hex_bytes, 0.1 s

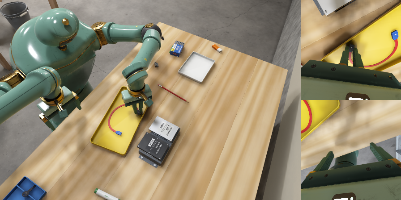R -302 674 386, 0 100 0, -64 0 -77, 110. L -29 733 458, 3 100 -9, -93 0 -36, 13. Camera 754, 3 82 57, 100 -3 0

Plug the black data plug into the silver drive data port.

8008008008008008000008227FA79E80F7FE753FEE
